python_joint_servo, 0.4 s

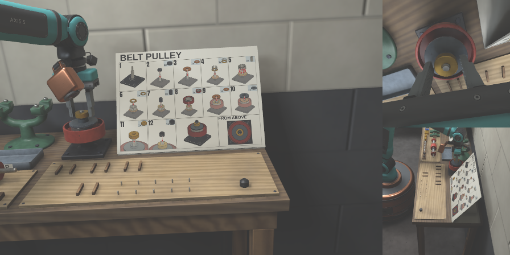R joints -21 8 94 0 77 166, 695 241 112, 0 0 -100, 58 -82 0, 46. Camera 195 -633 418, 69 63 -36, 66 -75 -5
arm.servo_j([-0.363, 0.144, 1.646, -0.002, 1.348, 2.891])
arm.gripper.move(0.046)

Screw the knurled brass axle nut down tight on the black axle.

arm.servo_j([-0.363, 0.144, 1.647, -0.002, 1.349, 1.990])
arm.gripper.move(0.052)
